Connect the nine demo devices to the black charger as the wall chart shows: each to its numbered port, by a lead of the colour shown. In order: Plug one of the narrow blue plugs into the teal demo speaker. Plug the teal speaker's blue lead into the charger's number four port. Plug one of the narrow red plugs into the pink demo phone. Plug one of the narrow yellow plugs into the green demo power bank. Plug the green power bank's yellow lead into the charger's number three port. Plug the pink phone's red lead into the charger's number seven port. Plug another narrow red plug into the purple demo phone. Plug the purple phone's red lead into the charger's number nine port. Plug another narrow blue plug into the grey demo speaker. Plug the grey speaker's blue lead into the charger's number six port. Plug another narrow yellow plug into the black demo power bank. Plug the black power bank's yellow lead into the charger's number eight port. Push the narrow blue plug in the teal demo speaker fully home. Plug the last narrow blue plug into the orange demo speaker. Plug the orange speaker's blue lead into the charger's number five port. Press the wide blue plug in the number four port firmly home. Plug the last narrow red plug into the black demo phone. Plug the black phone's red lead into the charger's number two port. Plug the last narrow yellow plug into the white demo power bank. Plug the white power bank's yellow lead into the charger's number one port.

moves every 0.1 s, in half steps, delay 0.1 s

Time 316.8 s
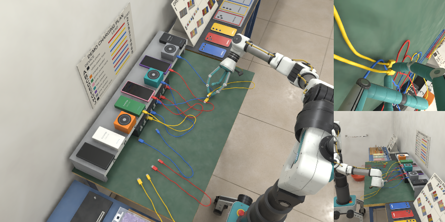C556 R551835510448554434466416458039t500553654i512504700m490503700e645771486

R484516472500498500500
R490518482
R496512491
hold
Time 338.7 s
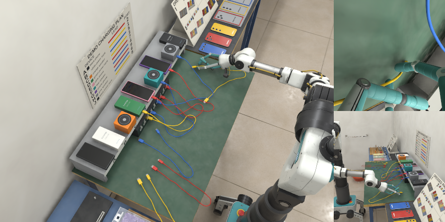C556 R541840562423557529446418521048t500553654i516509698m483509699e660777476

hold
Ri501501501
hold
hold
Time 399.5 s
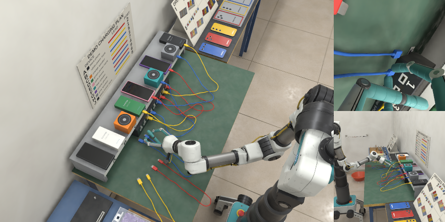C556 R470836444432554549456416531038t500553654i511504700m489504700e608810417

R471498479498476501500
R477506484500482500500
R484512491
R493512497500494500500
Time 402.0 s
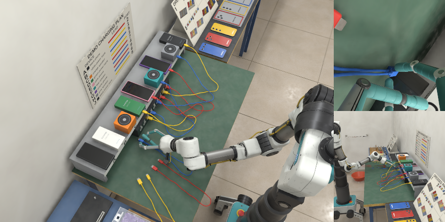C556 R466838440429558539449419528046t500553654i515509700m485508699e606809421

R507498495497500492500
R508502494
Re499500506
R504500495
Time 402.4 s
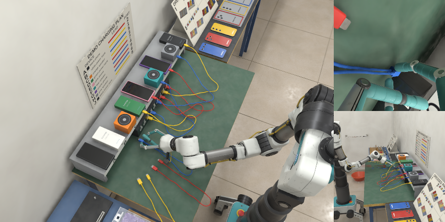C556 R467839440431561538446421529046t500553654i515509700m485508699e606809421

hold
hold
Ri493496498m506497499
hold
Ri493496498m506497499
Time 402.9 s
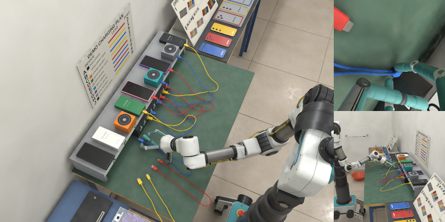C556 R467839440431561538446421529041t500553654i511506699m487507699e606809421

Ri494497498m506497498
Ri494497498m506497498
Ri494497498m507497498
Ri493497498
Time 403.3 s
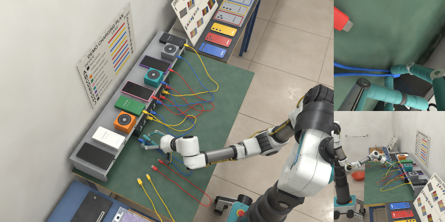C556 R467839440431561538446421529036t500553654i508504698m490504698e606809421

Ri492497497
Ri492498497
hold
Ri491499497
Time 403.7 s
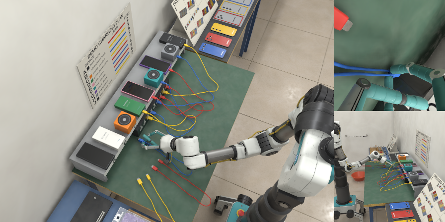C556 R467839440431561538446421529036t500553654i508504698m490504699e606809421

hold
hold
R502496496
R508480494
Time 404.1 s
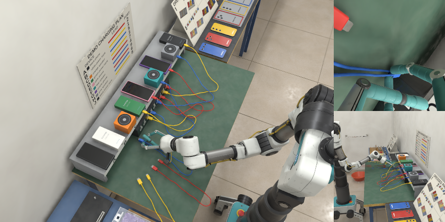C556 R467839440431561538446421529036t500553654i507504698m490504699e606809421

R515458490
R523430484
R530408480500498500500e502500503
R521388481500494500500e488496511
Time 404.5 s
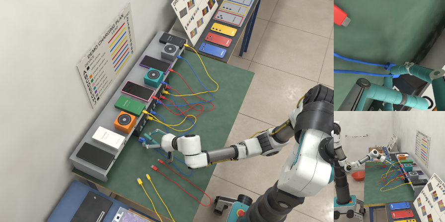C556 R470831438430561538446421529036t500553654i507504698m490503699e607810421

R505384487500492500500e469490514
R481414501
R464452510500496500500
R469484511
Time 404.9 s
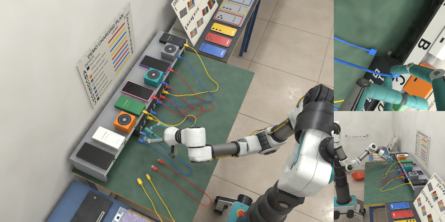C556 R470815437429561535445421527036t500553654i507504698m490503699e601808423

hold
R496496501
hold
hold
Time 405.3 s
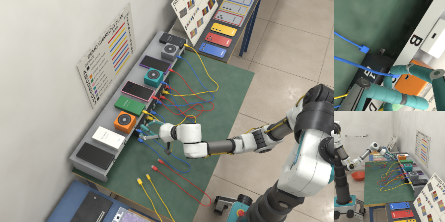C556 R466813438429561534445421527036t500553654i507504698m490503699e599807424

hold
R499494498502500499500
R497492499504498495500
R493490500
R493490500507498495500
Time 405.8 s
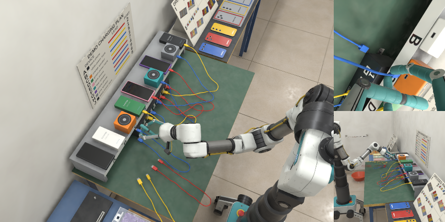C556 R466813439430562535443422526036t500553654i507504698m490503699e597806424

R493488500507498495500
R494486502507498495500
R494488502504498495500
R494490502504498495500
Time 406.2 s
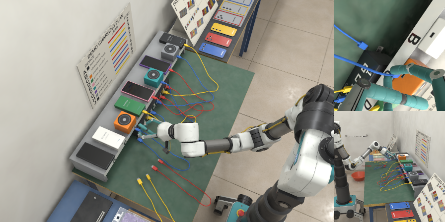C556 R465811439431563536441422522036t500553654i507504698m490503699e594805425

R494492502
R494496502
R495500503
R495500503
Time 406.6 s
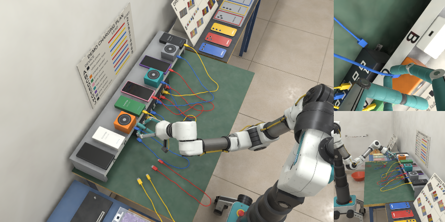C556 R463811440432564536439423521036t500553654i507504698m490503699e593805425

R493498505
R492496503
hold
R496496501
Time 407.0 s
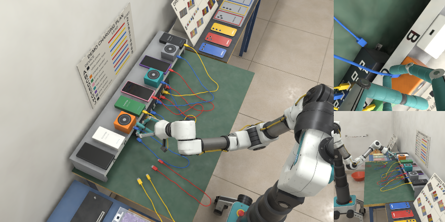C556 R462811441432564536439423521035t500553654i507502697m489501698e592804426

R497496499
hold
hold
R494494499
R494492499
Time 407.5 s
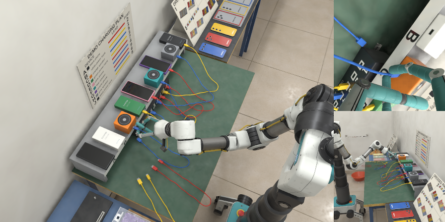C556 R462811441432564536439423521035t500553654i507502697m489500698e592804426

R490490500
R489492502m507503499
R489494502501500502500m507504499
R492496503m506506500
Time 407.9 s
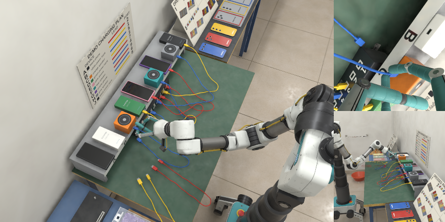C556 R461810441432564536439423521035t500553654i507500697m490498697e590804426

hold
hold
hold
hold
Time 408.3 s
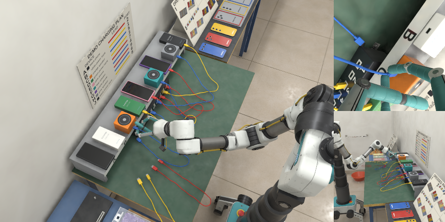C556 R461810441432564536439423521035t500553654i506500696m489498698e591804426

hold
R492498503
R488498503
R485496506
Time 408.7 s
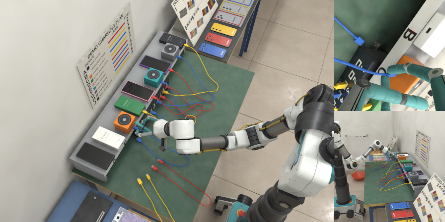C556 R461810441432564536439423521034t500553654i505499696m489498698e590804426

R483496507
R485496506
Ri494506500
hold
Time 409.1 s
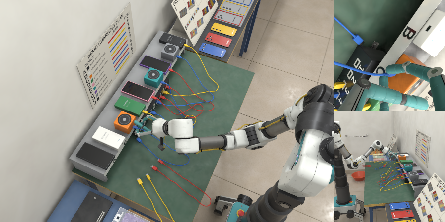C556 R460810442432564536439423521035t500553654i505497696m488495697e589803426

Rm507509501
Rm505507500
hold
R490496500
R491496497
R489496495
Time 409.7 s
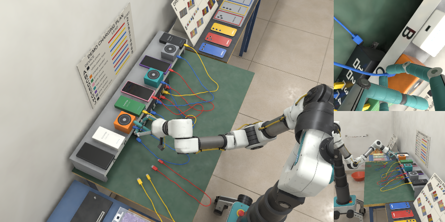C556 R460810442432564536439423521036t500553654i505497696m487495697e589803426

R488496493
R488496493
hold
hold
